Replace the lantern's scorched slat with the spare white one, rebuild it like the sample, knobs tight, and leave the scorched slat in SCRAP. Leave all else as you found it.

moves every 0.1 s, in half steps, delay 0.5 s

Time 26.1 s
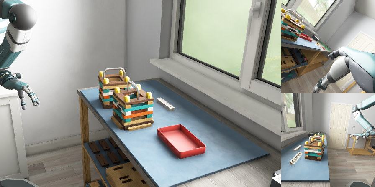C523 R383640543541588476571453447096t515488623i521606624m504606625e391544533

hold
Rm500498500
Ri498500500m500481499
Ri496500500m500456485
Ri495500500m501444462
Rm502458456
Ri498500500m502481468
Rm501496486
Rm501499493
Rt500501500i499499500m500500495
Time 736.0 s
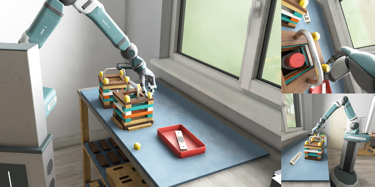C523 R515636576517594470566512574014t515525624i515565626m506543574e429521545

R507498496530560525500m500500497
R508498493533568523500
R506498490534568516500t507525491m500500497
R503498489532564512500
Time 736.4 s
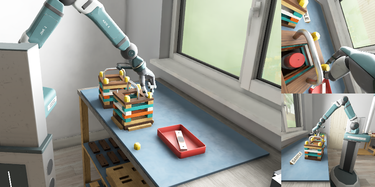C523 R515636576517594470566512574011t516527624i516563625m506543571e429521545

R502498492525550509500t506513497i501488496m500500499
R502500495514526504500t502499500i499500500m500500502
R501498497496492497500t503497501i500502500m500500502
R498498501476456493500t503496501i500504500
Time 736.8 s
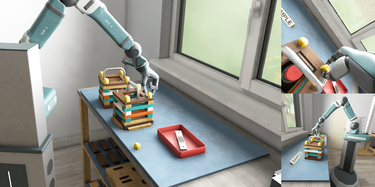C523 R515636576494599486588512546010t509528624i517562625m506544567e431522544

R497500506466436489500t504496501i500505500m500500502
R495502507465432485500t504498500i499505500m500500504
R494502506466434480500t505499500m500500505
R492500507469438476500t503501500i499501500m500500505
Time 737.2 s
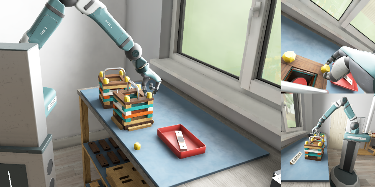C523 R515636576487599508598512515011t506527623i517563625m506544566e431522543

R493500504478454480500t502501500
R496500502490478490500
Rt501500500m500500501
hold
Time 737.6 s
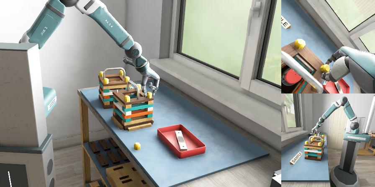C523 R515636576497599483585512551018t511523625i516569626m506543569e431522544

hold
Rt501511500i500494500
hold
Rt500502500i500494500
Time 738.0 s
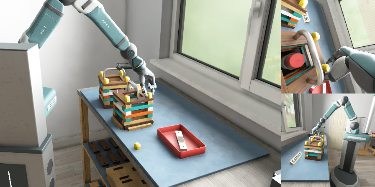C523 R515636576518594470566512574018t514524624i516570626m507543573e429521545

R501500502t500505499i500495499
Rt501515496i502486496m500500498
Rt502525492i503478492m500500497
Rt503528490i504477491m500500497
Rt503528490i504476491m500500497
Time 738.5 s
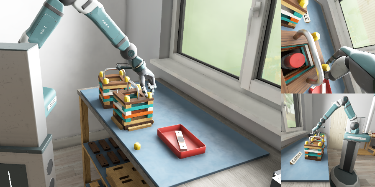C523 R514636576518594470566512574013t515527625i515567626m507543574e429521545

R503498501507514508500m500500497
R506498499520540519500m500500497
R509498495529560523500m500500497
R508498493533568523500
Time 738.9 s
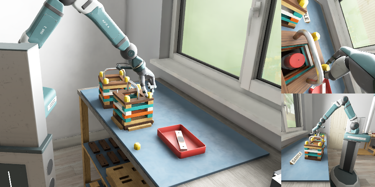C523 R515636576518594470566512574011t515527625i515564625m507543572e429521545

R505498493535568517500m500500497
R504498491534566511500
R504498491527550508500t505514497i502488497m500500499
R502498495514526504500t502500500i499500500m500500502
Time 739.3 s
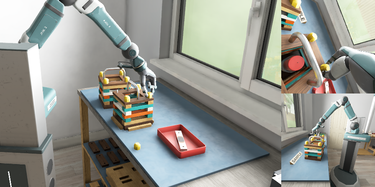C523 R515636576508596474575512566011t513528625i515564625m507543569e430522545

R502498499496494500500t503497500i500502500m500500502
R500500504477458495500t503495500i500504500
R497500506466436489500t503494500i500505500m500500502
R495500507465430483500t504496500m500499503
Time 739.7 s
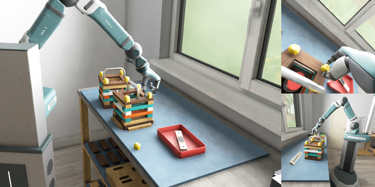C523 R515636576488599501596511526010t509529624i516563625m507543565e431522543

R494500506466432480500t504499500m499500505
R492502507469438476500t503501500m499500505
R493502504478454480500m500501503
R496500502490478490500t501502500m500500502
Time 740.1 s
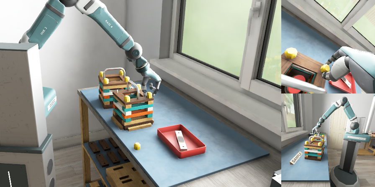C523 R515635576488599499595512528015t510525624i516566625m507543567e431522543

Rm500501502
hold
hold
Rt500510500i500494500
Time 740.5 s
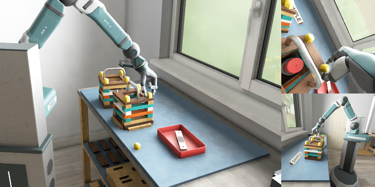C523 R515636576511596473572511568020t514522624i515570626m506543572e430522545

hold
Rt500500499i500494500
R501500502t500503499i500497499
Rt501512497i501489497m500500499
Rt502522494i503481494m500500497
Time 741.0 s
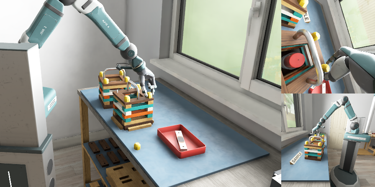C523 R515636576518594470566512574018t515524624i515571626m506544574e429521545

Rt503529490i504476491
Rm500500497
Rm500500497
Rt503526491m500500497
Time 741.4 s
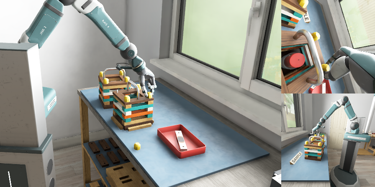C523 R515636576518594470566512574014t515526625i515566626m506544574e429521545

R504500500507514508500m500500497
R507498496520540519500
R509498495530560525500m500500497
R508498493533568523500
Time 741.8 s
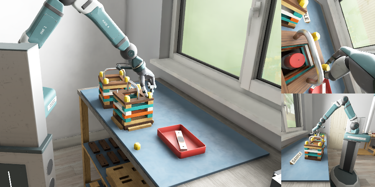C523 R514636576518594470566511574011t515528624i516564625m506544571e429521545

R506498490535568517500m500500497
R506498490534566511500t508527491m500500497
R502500492525550509500t505514497i500489497m500500499
R502500495514526504500t502499500i500501500m500500502
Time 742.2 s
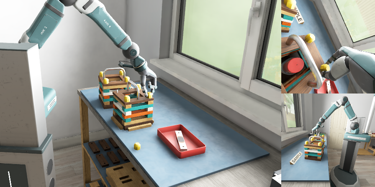C523 R515636576504597477578511561011t513528624i517564625m506544568e430522545

R500500500495492498500t503497500i500503500m500500502
R498498505476456493500t504495500i501505500
R498500508466436489500t502496500
R495500507464430483500
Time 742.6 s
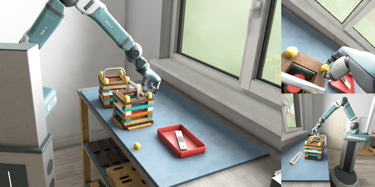C523 R515636575487599504597512521010t508529624i517563625m506544564e431522543

R494500506466432480500t501498500i499501500m500500502
R491502505469438476500t503500500m500499505
R493502504478454480500i498501500m500500506
R497500504490478490500t503501500m500500505
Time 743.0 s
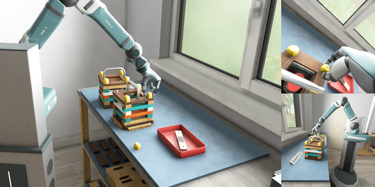C523 R515635576490599495593511534016t511524624i517567625m506544566e431522543

Rm500500502
Rm500500502
Rm500500502
Rt501511500i500490500
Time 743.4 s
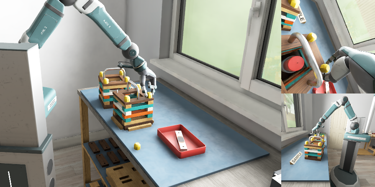C523 R515636576514595471569512571019t512522624i516569625m506543569e430522545

Rt501505499i500495499
Rt501499500i500497500
Rt501506499i501494499
Rt501516496i502485496m500500497
Rt502525493i503478492
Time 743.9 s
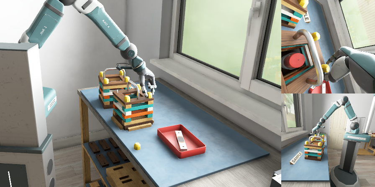C523 R515636576518594470566512575018t514523624i515570625m506543573e429521545

Rt503526492i504477491m500500497
Rm500500497
R502498499507514508500m500500497
R505498497520542519500m500500497
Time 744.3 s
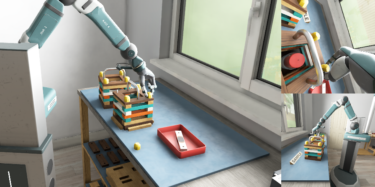C523 R515636576518594470566512574013t515526624i515564625m506544574e429521545

R507498496530560525500t503525491i502477491m500500497
R507498492533568523500
R506498490534568516500t507526491m500500497
R505498488534566511500
R503500489525550509500t506513497i502489497m500500499
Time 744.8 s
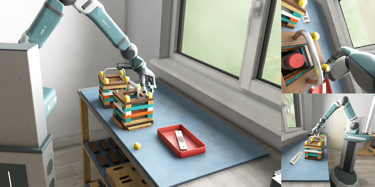C523 R515636576515595471568512572011t515527624i517563625m507544569e430521545

R502500492514526504500t501500500i501500500m500500502
R502500495495492498500t502498500i500502500m500500502
R500500500477458495500t502496500i500504500
R498500505466436489500t501497500i499504500
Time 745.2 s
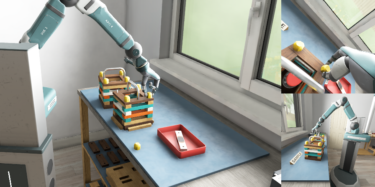C523 R515636576490599493593511536011t510527624i515563625m507544566e431522544

R495500507464430483500
R493500508466432480500t501499500m500500502
R492500507470438478500t503500500i500501500m500499503
R493502504478454480500t503501500i500501500m500500505
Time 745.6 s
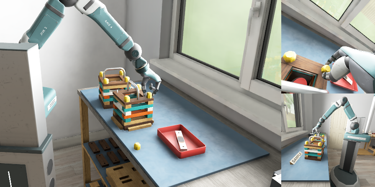C523 R515635576487599505597511519014t510525624i516564625m507544567e431522543

R496500502490478490500t503501500i500501500m500500505
hold
hold
Rm499500501
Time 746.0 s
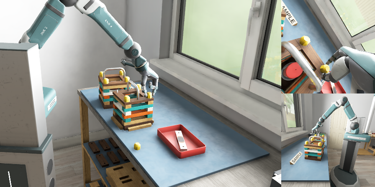C523 R515635576503597477579511560019t511522624i515568625m507544567e431522545

Rt501511500i500490500
Rt501506499i500495499
Rt502513497i502488496m500500498
Rt502521493i503483493m500500497
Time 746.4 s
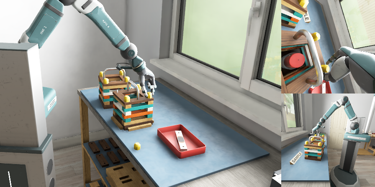C523 R515635576518594470566512575019t514523624i515570625m507543573e429521545

R501500502t503523493i503481493
Rt503524492i503480493m500500497
R503498501507514505500m500500497
R505498497521542518500m500500497
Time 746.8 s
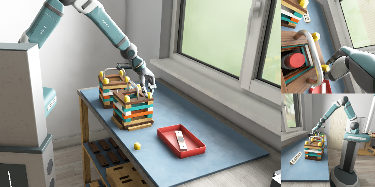C523 R514635576517594470566512574013t515525624i515565625m506543574e429521545

R506498494530562525500m500500497
R508498493533568523500
R507498492534568516500t507523493m500500497
R506498490534566511500
R503498489525550509500t506512497i500490497m500500499
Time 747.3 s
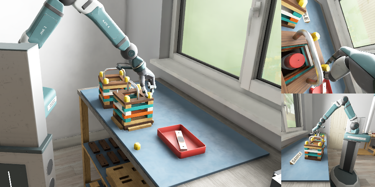C523 R515636575515595471568512572011t515527624i517563624m506543569e430521545

R502498492514526504500t503500500i499500500m500500502
R500498496496492497500t504497501i500502500m500500502
R500498500477456492500t503497500i500503500
R497500504466436489500
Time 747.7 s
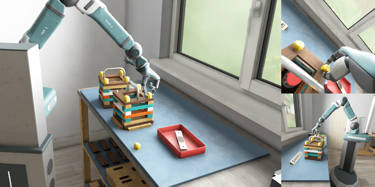C523 R515636576490599494593512536010t508528623i518562624m506543566e431522544

R497502506465432485500
R494502506466432480500
R492500507469436476500t501499500i499500500m500500502
R493500504478454480500t502499501i499501500
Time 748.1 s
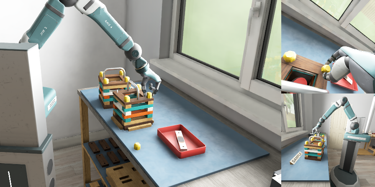C523 R515636576487599506598512519013t508526623i517564625m506543566e431522543

R496500502490478490500m500500503
hold
Rt502500500i500501500m500500502
Rt502500500i499502500m500500502
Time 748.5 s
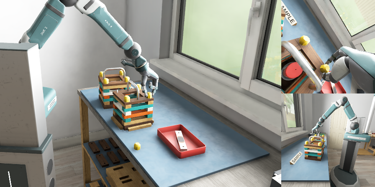C523 R515636575503597477579511560015t510524623i518566625m506543567e431522544

Rt503500500m500500502
Rt502499500i499503500m500500502
Rm500500502
R500496500m500500502
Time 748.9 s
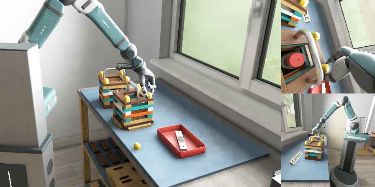C523 R515636575518594470566512574017t512523624i517567625m506543570e429521545

R500480500
R498458501
R497432499
R490418494
R459438479503502496500
R427468462504504491500
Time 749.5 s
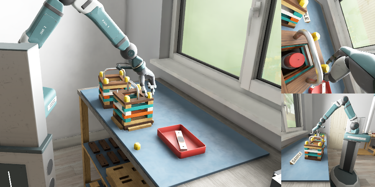C523 R515635575518594470566512574019t515522624i516571625m506543573e429521545

R411488453505504488500
R409500454505504488500
R422522461504502491500
R440540469502502492500
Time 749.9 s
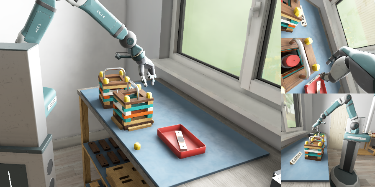C523 R513620575518594470566511574020t515522624i516571625m506543574e421516542

R468548483
R490542494
R502526499
hold
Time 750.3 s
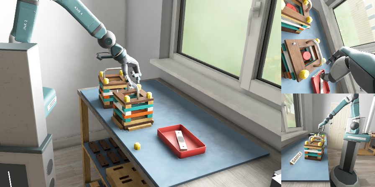C523 R494619566526593473569502573020t515522624i516571625m506543574e403510535

hold
R498500501
R500504500i500502500
R500516500t501506499i500496499
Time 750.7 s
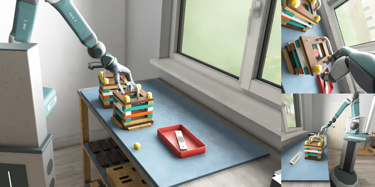C523 R488628563528592474569499572020t515522624i516571625m506543574e403509534

R500528500t501501500i500499500
R500534500t501508499i500493499m500500499
R500532500t501515497i501486497m500500497
R500518500t500502500i500499500m500500501
